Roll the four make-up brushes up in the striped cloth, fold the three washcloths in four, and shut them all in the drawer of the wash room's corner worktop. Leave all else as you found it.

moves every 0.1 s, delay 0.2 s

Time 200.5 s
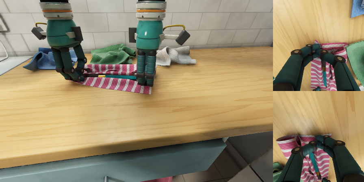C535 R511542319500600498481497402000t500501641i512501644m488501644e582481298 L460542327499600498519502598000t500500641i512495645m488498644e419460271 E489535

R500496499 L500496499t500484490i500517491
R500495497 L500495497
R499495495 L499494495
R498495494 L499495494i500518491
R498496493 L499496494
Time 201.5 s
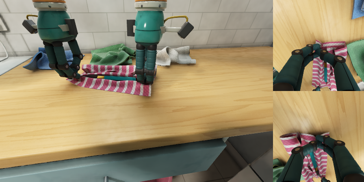C535 R510538316500600498481498402000t500501641i512501643m488501644e583479298 L459538324499600498519502598000t500500641i512496646m488498644e416457269 E489535

hold
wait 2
R500500499500499500500 L501500498500499500500
R501501497 L501500495
R503501495500498500500 L502501492500498500500
R504501493500497500500 L503501488500497500500
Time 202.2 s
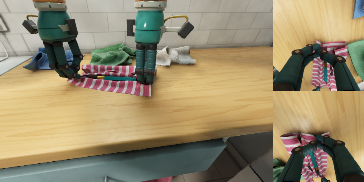C535 R510538316500600498481497402000t500501641i512501643m488501644e583479298 L460539323500600497519503598000t500500641i512496646m488498644e416457269 E489535

R505501490500497500500 L504501485500497500500
R506502489500497500500 L505501482500497500500
R506502489500496500500 L506502481500496500500e495492496
R506502488500495500500 L505502481500495500500
R506501488500496500500 L505501481500496500500
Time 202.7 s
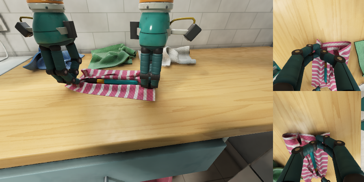C535 R512539311500600498486498401000t500501641i512501643m488501644e586480297 L462539316500600497514503599000t500500641i512496646m488498644e413455267 E489535

R506500489499496500500 L505501481499496500500
R505500489499496500500 L506500482499496500500
R506500489500496500500 L506500481500496500500
R506500488500496500500 L506500481500496499500
R506500488500496500500 L505500481500496499500
